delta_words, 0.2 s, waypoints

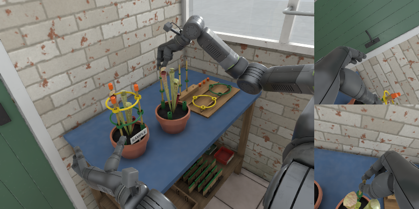R -23 380 836, -37 90 -21, -53 -2 85, 1, tips 15 33 125, 16 54 126, 6 45 65, -10 42 57, -22 41 52. L -180 375 381, -18 -8 98, 98 -10 17, 96, tips 15 12 123, 21 -106 124, 4 -106 125, -13 -107 122, -28 -104 102. Base. Camera 679, -5 56 82, 100 9 0

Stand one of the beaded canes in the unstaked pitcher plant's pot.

R right 0 open 11t500495499i498511499m500500505r500499503l501497504 L right 1 B500500500
